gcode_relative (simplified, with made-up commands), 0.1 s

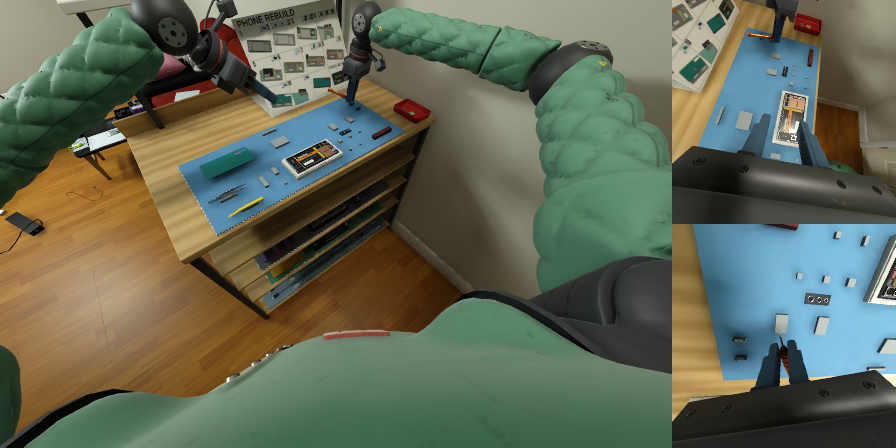R 913 -264 88, 1 17 -98, -69 71 12, 12. L 720 9 227, 28 -61 -74, -91 -41 0, 38. Base. Camera 133 -18 507, 53 -13 -83, -24 -97 0

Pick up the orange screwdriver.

T1 G91 G1 X-11.8 Y14.9 Z3.6 A3.1 B-1.2 C4.9 S0.0
